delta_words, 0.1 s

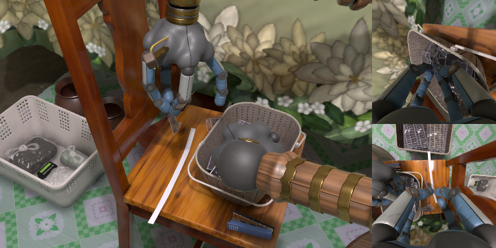R -35 606 708, -11 98 -13, -33 9 94, 22, tips 0 -14 180, 13 2 180, 0 27 179, -102 0 178. L 125 716 684, 16 65 74, 54 57 -62, 7, tips 0 12 180, 14 -3 181, 0 -14 180, -14 2 181. Camera 1263, -1 68 73, 100 1 0

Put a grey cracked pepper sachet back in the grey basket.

R right 0 close 2t500502499i499498499m500499500r516500503 L close 7t500498499i495503498m500504498r503498498
